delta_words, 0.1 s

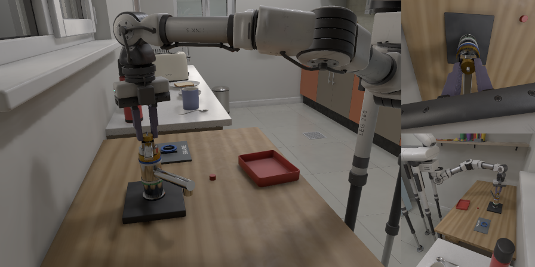R -132 234 638, 0 100 0, 91 0 42, 23. Base. Camera 413, -2 35 94, 100 5 0

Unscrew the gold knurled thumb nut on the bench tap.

R left 1 near 1 ccw 26 close 11 B500500500
